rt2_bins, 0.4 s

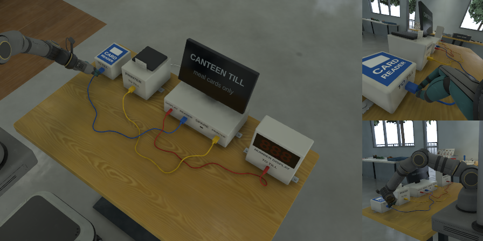R 624 57 798, 57 -1 -82, -1 -100 0, 0, tips 9 33 104, 13 47 106, 5 38 53. Base. Camera -92 -829 1913, 51 32 -80, 57 -82 4

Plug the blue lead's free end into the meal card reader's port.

0 121 127 127 128 128 128 255 128 128 128 128 128 128 128 128 128 128 128 128
